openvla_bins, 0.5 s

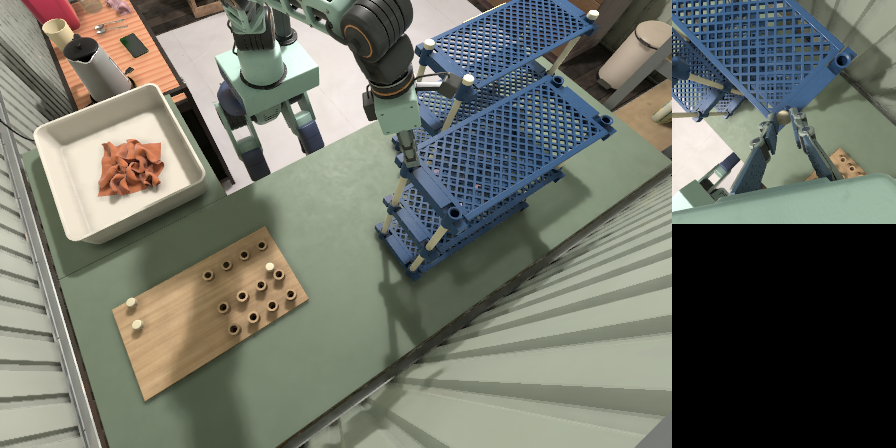R 145 -140 646, 34 37 86, 2 91 -41, 22. Base. Camera 1738, 1 -41 -91

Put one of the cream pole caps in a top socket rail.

128 133 137 130 125 128 0 128 128 128
